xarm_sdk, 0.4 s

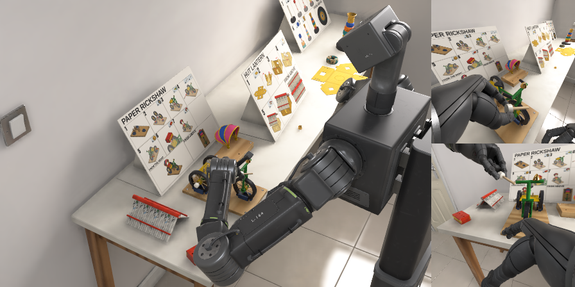R 278 15 840, -7 70 -71, 99 11 1, 81, tips 13 -8 104, 20 86 105, 5 87 105, -8 34 56, -18 33 50. L 404 67 954, -24 -57 -79, -93 37 2, 5, tips 13 -26 105, 14 -49 106, 6 -37 55, -8 -35 49, -18 -34 44. Base. Camera -263 1076 1984, 48 -64 -60, -80 -60 0
right.set_servo_cartesian([278.4, 14.8, 839.9, 179.3, -45.0, 96.9])
right.set_gripper_position(850)
right.move_thumb(13.0, -7.7, 104.1)
right.move_index(19.9, 86.0, 105.4)
right.move_middle(5.3, 86.6, 105.4)
right.move_ring(-8.0, 33.6, 55.5)
right.move_little(-18.1, 32.8, 49.7)
left.set_servo_cartesian([404.0, 67.3, 953.5, 178.6, -38.2, -110.7])
left.set_gripper_position(51)
left.move_thumb(13.1, -25.6, 104.6)
left.move_index(13.8, -49.1, 106.2)
left.move_middle(5.5, -37.1, 54.5)
left.move_ring(-8.1, -34.7, 48.6)
left.move_little(-17.8, -34.5, 44.4)
base.move(0.0, 0.0, 0.0)

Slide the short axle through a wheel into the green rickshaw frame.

right.set_servo_cartesian([278.5, 14.7, 839.8, 179.3, -45.0, 96.9])
right.set_gripper_position(845)
right.move_thumb(13.0, -7.4, 104.6)
right.move_index(19.9, 85.7, 105.5)
right.move_middle(5.2, 86.8, 105.4)
right.move_ring(-8.1, 33.6, 55.6)
right.move_little(-18.0, 32.9, 49.7)
left.set_servo_cartesian([409.7, 89.7, 876.4, 169.3, -48.9, -89.7])
left.set_gripper_position(0)
left.move_thumb(13.8, -35.7, 101.8)
left.move_index(15.2, -38.9, 102.9)
left.move_middle(5.5, -37.0, 54.7)
left.move_ring(-8.2, -34.8, 48.3)
left.move_little(-16.8, -33.8, 45.0)
base.move(0.0, 0.1, 0.0)
